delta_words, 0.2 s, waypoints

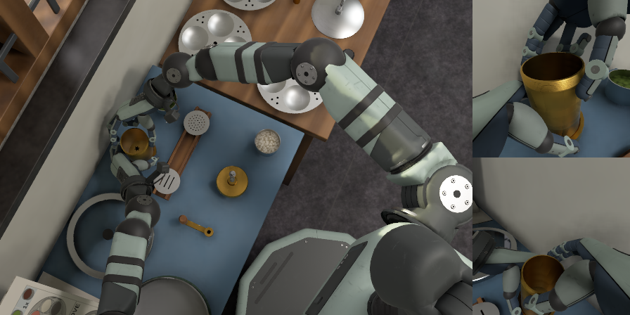R -207 1182 320, -6 79 -61, -100 0 10, 64, tips 13 2 104, 20 79 106, 5 78 105, -9 34 55. L -206 1256 316, 30 74 60, 90 -1 -44, 64, tips 13 0 105, 20 -77 106, 6 -77 105, -9 -36 46. Base. Camera 1272, 1 97 23, 100 -1 0

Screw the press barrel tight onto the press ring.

R left 1 ccw 9 close 5t500500500i500496500m500495500r500500500 L left 1 down 1 tipaway 0 close 15t504460494i497519499m500520497r500500500 B500500500
